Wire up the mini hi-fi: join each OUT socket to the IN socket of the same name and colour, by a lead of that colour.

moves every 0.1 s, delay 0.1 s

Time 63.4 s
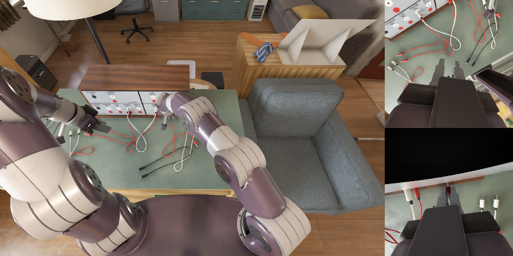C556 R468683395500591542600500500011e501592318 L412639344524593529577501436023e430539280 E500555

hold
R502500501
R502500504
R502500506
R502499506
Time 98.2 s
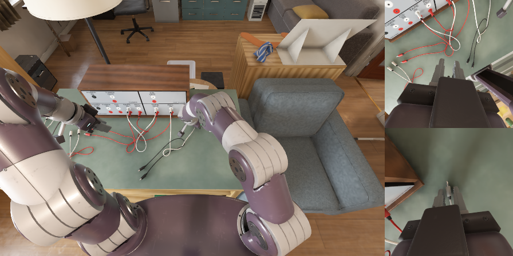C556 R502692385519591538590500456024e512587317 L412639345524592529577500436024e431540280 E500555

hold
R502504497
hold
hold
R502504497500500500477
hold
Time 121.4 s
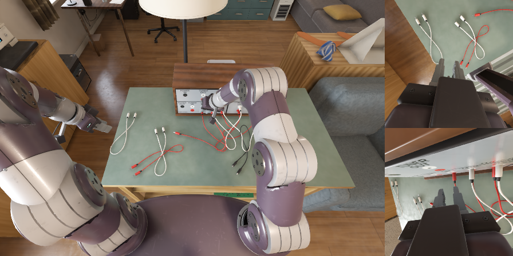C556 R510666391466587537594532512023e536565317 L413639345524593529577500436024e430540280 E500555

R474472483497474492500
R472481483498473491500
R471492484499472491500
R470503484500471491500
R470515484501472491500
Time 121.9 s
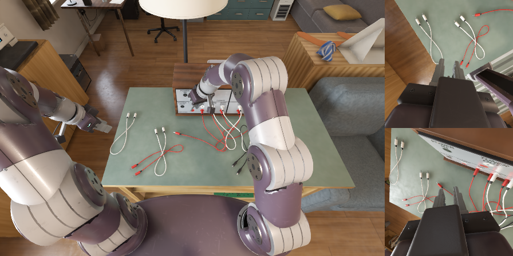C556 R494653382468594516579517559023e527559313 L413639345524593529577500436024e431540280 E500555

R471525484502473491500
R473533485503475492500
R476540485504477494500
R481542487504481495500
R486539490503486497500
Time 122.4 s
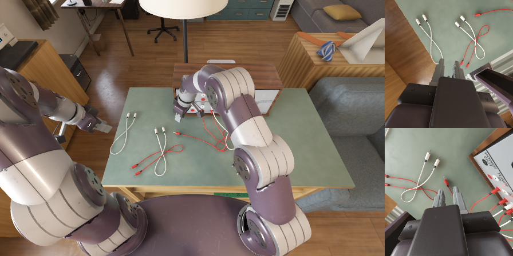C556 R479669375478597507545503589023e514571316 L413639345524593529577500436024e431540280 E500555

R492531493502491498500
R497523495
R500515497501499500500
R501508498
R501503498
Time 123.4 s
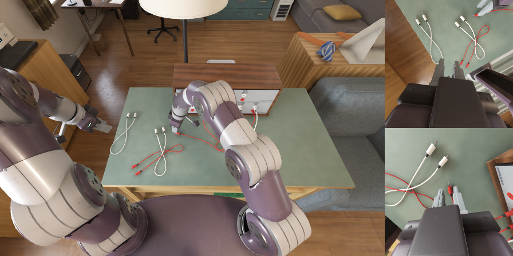C556 R475684373481598507534500594023e511579319 L413639345524593529577500436024e431540280 E500555

R507519496
R506518496
R504514497
R502509498
R501507498
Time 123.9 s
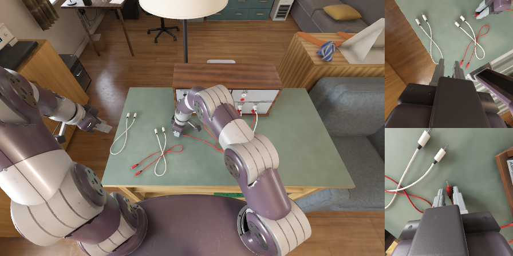C556 R478692372481598507534500594023e511585321 L413639345524593529577500436024e431540280 E500555

R501506497
hold
R501503497
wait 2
R501501497
R501499497500500500477
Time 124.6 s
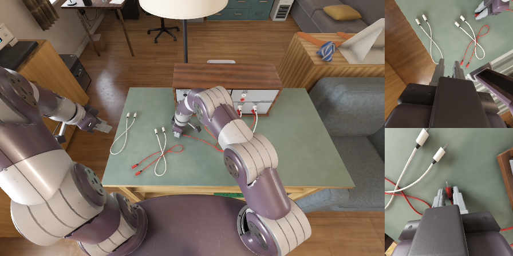C556 R478693372481598508534499594023e511585321 L413639345524593529577500436024e431540280 E500555

hold
hold
hold
hold
hold
R502493499500501501500
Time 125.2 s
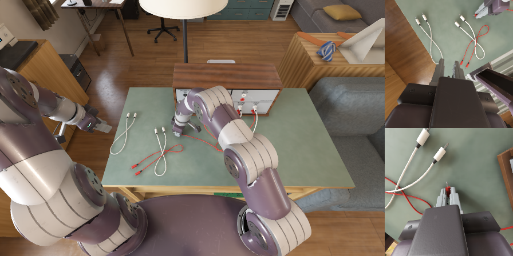C556 R478693372481598508534499594011e511585321 L413639345524593529577500436024e431540280 E500555

R504484499501502500500
R511474499501504500500
R520468499500508500500
R533466501499513500500
R543468503499518500500
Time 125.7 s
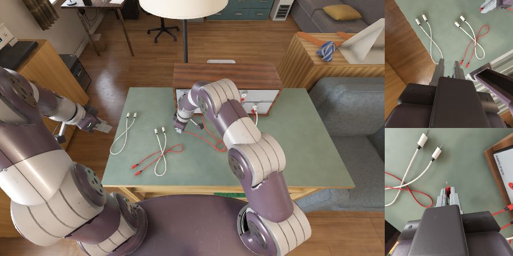C556 R484681373481598510543499590011e517572317 L413639345524593529577500436024e431540280 E500555

R548473503499520500500
R551477502500521500500
R552481502500522499500
R552483502499522499500
R552484502499522500500
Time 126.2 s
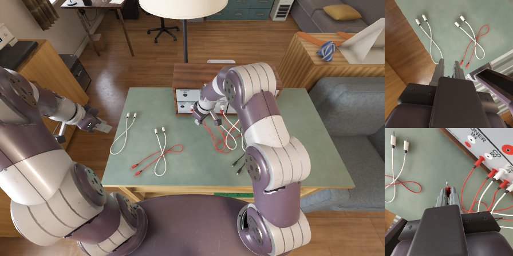C556 R510667375485598517574499568011e531560313 L413639345524593529577500436024e431540280 E500555

R552484502500522500500
R553485502500522499500
R554485503499522499500
R553487504499522500500
R553489506500522500500
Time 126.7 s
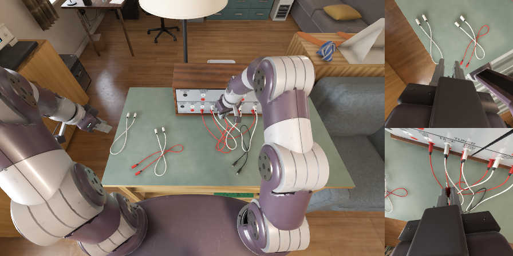C556 R534660377492598520593500537011e542555310 L413639345524592529577500436024e430540280 E500555

R552495512500521499500
R548503519500519499500
R534511524500514499500
R519515526500508499500
R508513522
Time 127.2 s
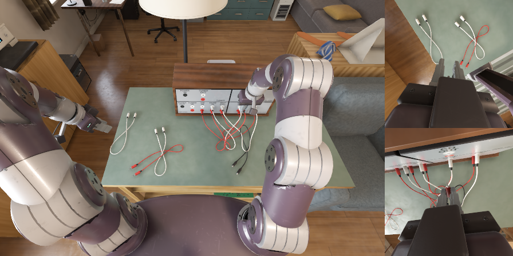C556 R559660387499598520600501502011e552562317 L412639345524593529577500436024e430540280 E500555

R503507515
R501503508
R501502503501501500500
hold
hold
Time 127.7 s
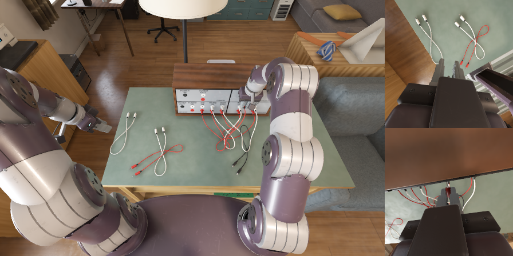C556 R561662394500598521600500500011e553566320 L413639345524593529577500436024e430540280 E500555

R500500498
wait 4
R499500497
hold
hold
hold
R500499501
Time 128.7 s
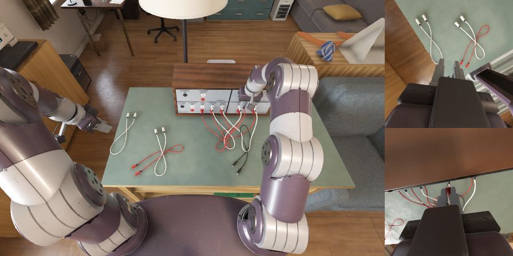C556 R561662394500598521600500499011e553566320 L413639345524593529577500436024e430540280 E500555

R500499504
R500499504
R500500502
R500500501
R500500501
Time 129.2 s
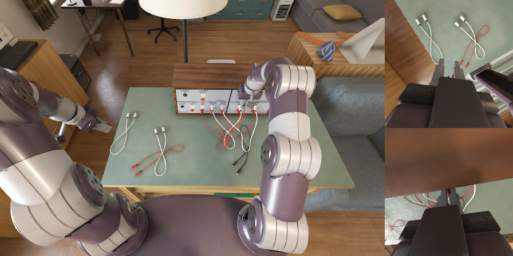C556 R561662396500598521600500499011e553568321 L413639345524593529577500436024e430540280 E500555

R500500501
R500501501
R500500500501499500500
hold
hold
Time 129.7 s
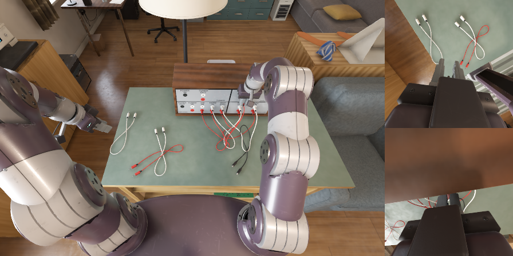C556 R560662398500598521600500500011e553569322 L413639345524593529577500436024e430540280 E500555

R500500501
R500500505
R500500507
R500500507
R500500507
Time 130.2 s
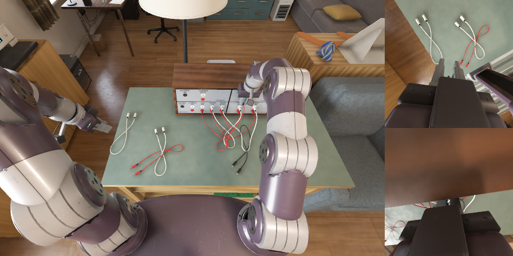C556 R561662400500598520600500500011e553572324 L413639345524593529577500436024e430540281 E500555

R500500507
hold
hold
R500500500
R500500497
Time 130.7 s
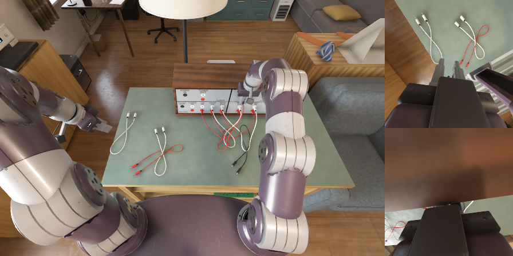C556 R560662401500598520600500500011e553572325 L413639345524593529577500436024e430540281 E500555

R500500495
hold
hold
R500500495
hold
R500500495500500500513
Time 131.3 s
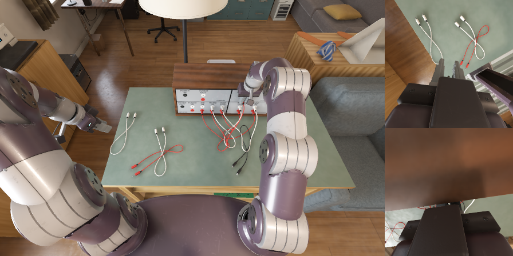C556 R561662400500598522600500500011e553571322 L413639345524593529577500436024e430540279 E500555

hold
hold
hold
R500497497
R500490495
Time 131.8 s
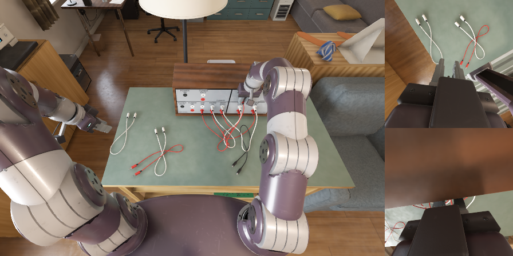C556 R561662400500598521600500500024e553570323 L413639345524593529577500436024e430540280 E500555

R495482490
R486476483501499500500
R471479480502498500500
R454490480503497500500
R442501482503496500500
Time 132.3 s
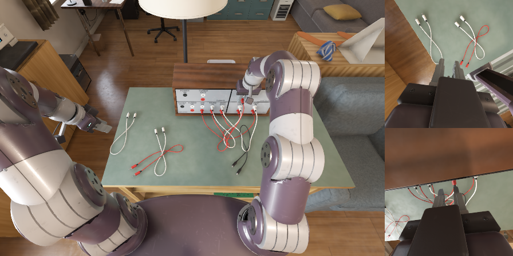C556 R552652394500597524600500502024e546559315 L413639345524593529577500436024e430540280 E500555

R438507486503496501500
R438511488503496501500e469511511 Le495508515
R439513489503496501500
R439513489504496501500
R439514489504495501500
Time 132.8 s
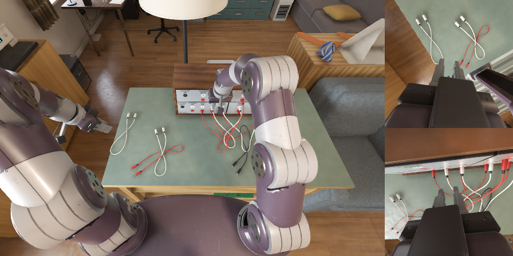C556 R519657388497595530600500509024e530558312 L413640345524593529577500436024e431541280 E500555

R439514489504495501500
R439515490504496501500
R439516490504496501500
R440517489504496501500
R441520489504496501500
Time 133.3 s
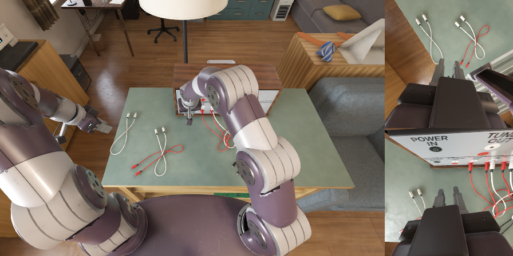C556 R486665383494593536598500517024e512566311 L413640345524593529577500436024e431541280 E500555

R442523489504496501500
R450525490503497501500
R463526491503497501500
R477524493
R489520495
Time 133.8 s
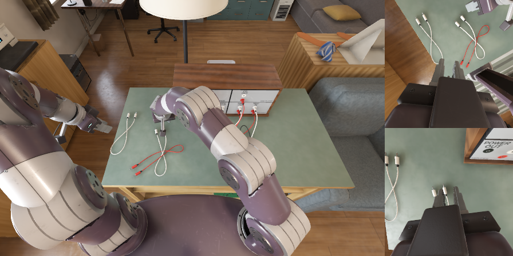C556 R461676380492591540597499523024e500578310 L413640345524593529577500436024e431541280 E500555

R496514496
R500509497501500501500
hold
hold
hold
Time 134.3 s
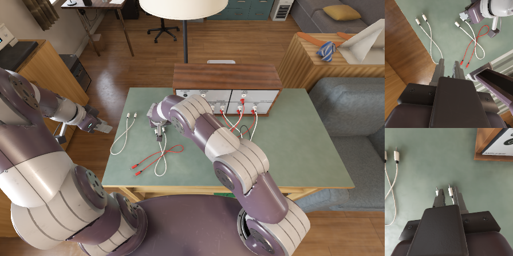C556 R457682379490591541597500523024e497584311 L413640345524593529577500436024e431541280 E500555

hold
hold
hold
R503501497
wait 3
R503507495500497500500
R504515492500495500500
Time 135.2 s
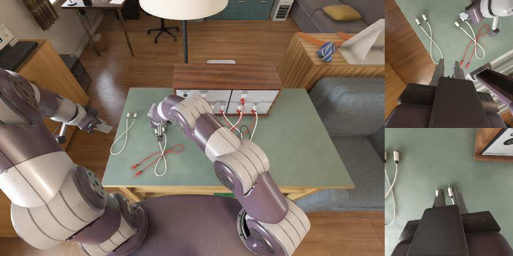C556 R457682379490591541597500524024e497584311 L413640345524593529577500436024e431541280 E500555

R505520492500496500500
R504519494501497500500
R503515495
R503510495
R502507495
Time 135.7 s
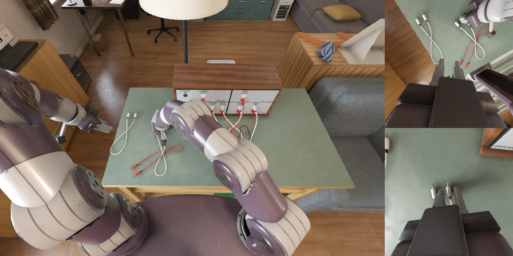C556 R458692378487591540595500530024e497589312 L413640345524593529577500436024e431541280 E500555

R502506496
hold
R503503496
hold
hold
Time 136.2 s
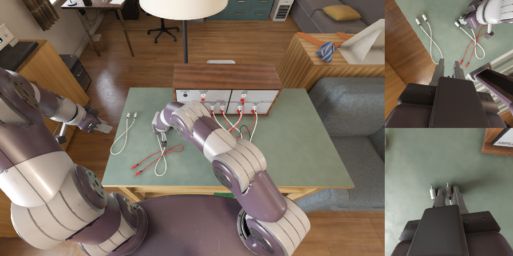C556 R458693378487591540595500530024e496590313 L413640345524593529577500436024e431541280 E500555

R503503496500500500476
hold
hold
hold
R502502496
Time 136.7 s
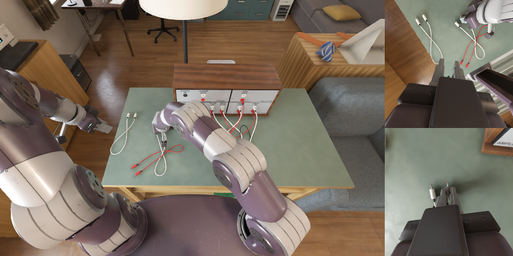C556 R458693378487591540595500530011e497590313 L413640345524593529577500436024e431541280 E500555

R503494496
R504484496
R510472497501502499500
R520466497501504497500
R535466497501506496500
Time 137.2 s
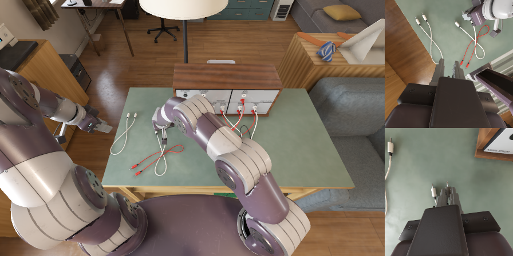C556 R462682378489591541596499528011e500581310 L413640345524593529577500436024e431541280 E500555

R548469497501508494500
R556476498501509493500
R559482499501510492500e520487509 Le494508515
R560487499501511492500
R560490502501511492500
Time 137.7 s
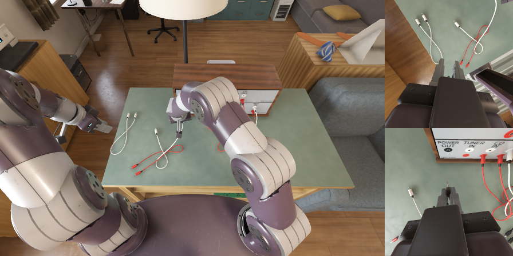C556 R486671378503590543598490515011e509568309 L413640345524593529577500436024e431541280 E500555

R558498510501510493500
R551507519501509494500
R535515524501506495500
R517517525
R507513521501501499500
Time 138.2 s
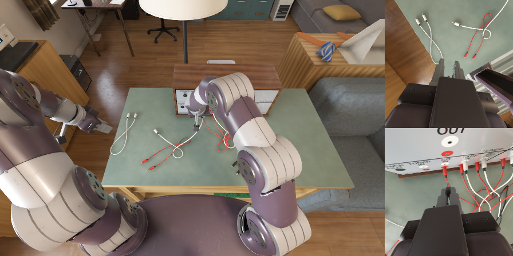C556 R510674389519589542598479500011e518572316 L413640345524593529577500436024e431541280 E500555

R503507514
R502504506
R502502502
hold
hold
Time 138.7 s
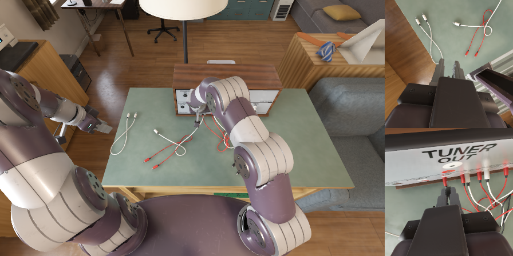C556 R510676395519589542598480500011e518576319 L413640345524593529577500436024e431541280 E500555

hold
hold
R501501500
R500502503
R501502504
R501501502
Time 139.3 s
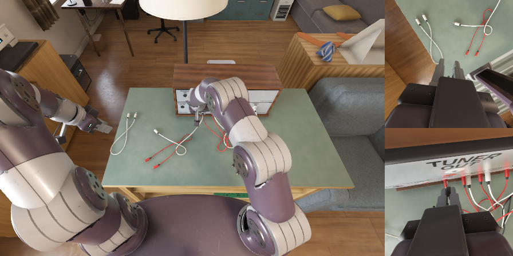C556 R510676396519589542598479500011e518577320 L413640345524593529577500436024e431541280 E500555

R502500501
R502499501
R502500500
R502500500
R502500500
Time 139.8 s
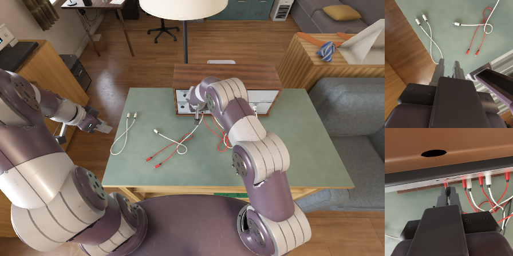C556 R510676398519589542598480500011e518578321 L413640345524593529577500436024e431541280 E500555

hold
hold
hold
R501500502
R501500505
R501500507
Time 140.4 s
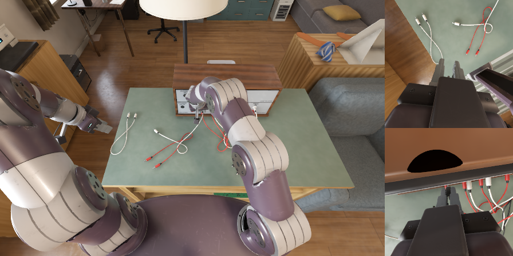C556 R510676400519589541598479500011e518579322 L413640345524593529577500436024e431541280 E500555

R501500508
R501500508
R502500508
hold
R501499505
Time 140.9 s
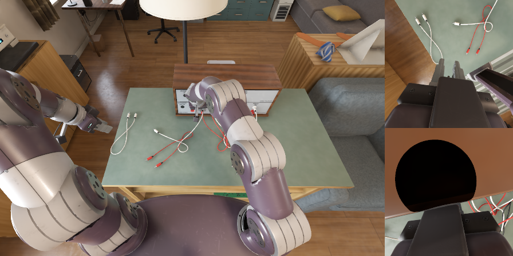C556 R510677402519590540598479500011e519581324 L413640346524592529577500436024e431541281 E500555

R501500502
R501500499
R501500497
hold
R501500496
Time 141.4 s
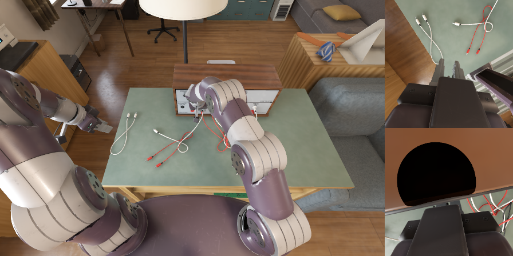C556 R510677401519589542598479500011e518580322 L413640345524593529577500436024e431541280 E500555

hold
hold
R501500497501500500513
hold
hold
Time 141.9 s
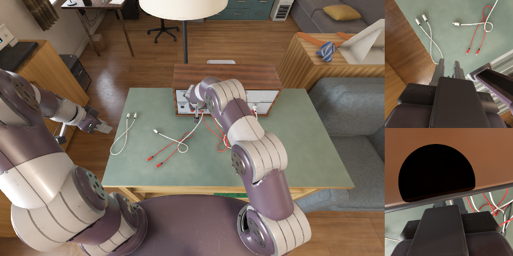C556 R510677401519589543598479500024e518580322 L413640345524593529577500436024e431541279 E500555

R502500496500500500500
R502497494
R500491492
R495484486500499500500
R490478477499498500500
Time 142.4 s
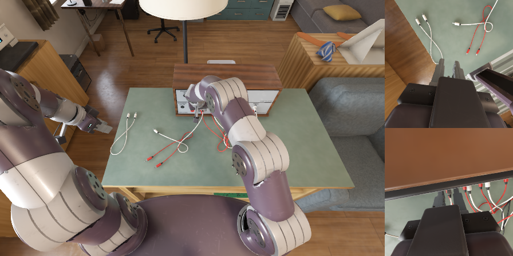C556 R509673398518589542598480501024e518576319 L413640345524593529577500436024e431541279 E500555

R479478473499494501500
R465485472498489503500
R455493475497485504500
R450501479496482504500
R449506482495481504500
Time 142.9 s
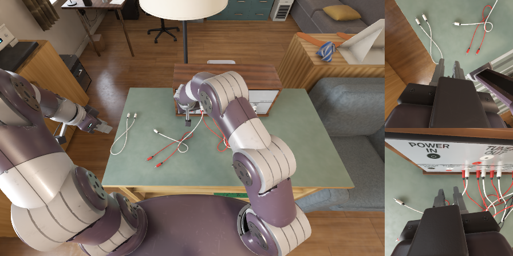C556 R489666386504591541596485523024e512567312 L413640345524593529577500436024e431541280 E500555

R450508484495481505500
R449508485495481505500
R449509485495481504500
R450512484494481503500
R451516484493481502500
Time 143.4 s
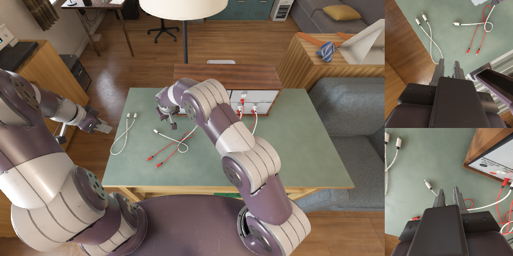C556 R464670380488594532585493553024e505572311 L413640345524593529577500436024e431541280 E500555

R459521486493483500500
R471524489493488499500
R483523491494493498500
R493519494496496498500
R499513495498498499500
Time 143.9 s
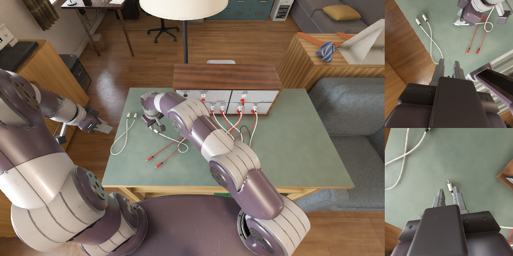C556 R447681375485598516571499571024e495592314 L413640345524593529577500436024e431541279 E500555

R502507496499500500500
R503503496
hold
hold
R504507498500496500500
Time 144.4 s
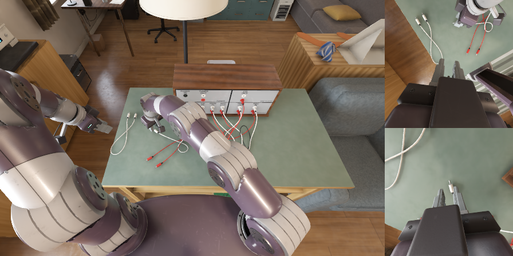C556 R446683375485598515570500571024e494594315 L413640345524593529577500436024e431541280 E500555

R506514498500493500500
R507518497500494500500
R507519496500496500500
R506515496
R505510496
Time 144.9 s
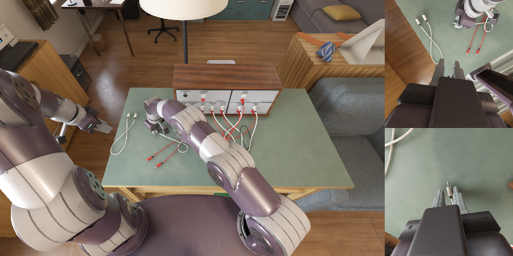C556 R448692376484598513564500577024e495601317 L413640345524593529577500436024e431541279 E500555

R504507495
R504505495
R503503496
hold
hold
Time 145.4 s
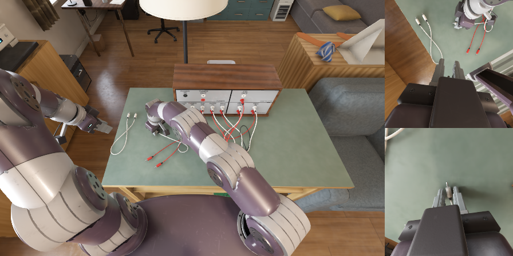C556 R448694376484598513564500577024e495603317 L413640345524593529577500436024e431541280 E500555

R504501496
R504499495
hold
R504499495501500501476
hold
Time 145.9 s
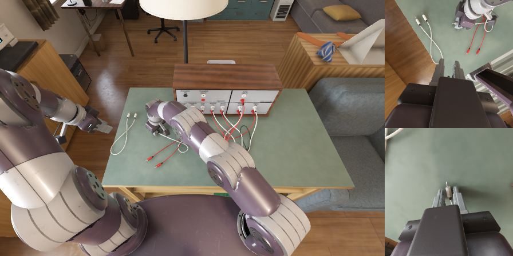C556 R449694376484598513564500577024e495602317 L413640345524593529577500436024e431541279 E500555

R503499496500500500500
R502499497
R502498497
R504492497
R507484497500501500500
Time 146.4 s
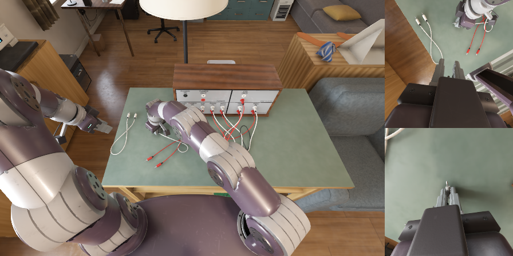C556 R449693376484598513564500577010e496600317 L413640345524593529577500436024e431541279 E500555

R515474498500503499500
R526468498500506499500
R539466498500509500500
R550467499500511500500
R556470500499512499500
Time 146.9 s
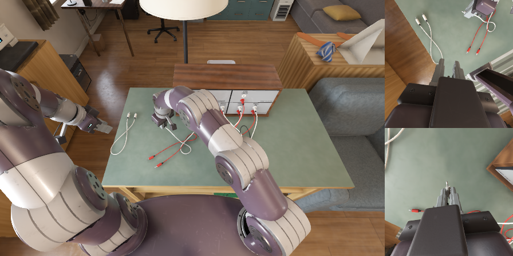C556 R464676376485598516573500569010e504579315 L413640345524592529577500436024e431541280 E500555

R559474500499513499500
R560478500499514499500
R561480499500514499500
R562481499500514499500
R562482499499514499500
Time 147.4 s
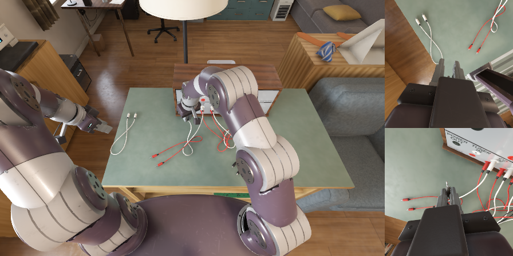C556 R496664377489598519587500549010e522562312 L413640345524592529577500436024e431541280 E500555

R562482500499514499500
R561482500500514499500
R562482500500514499500
R563483501500514500500
R563485502499514500500
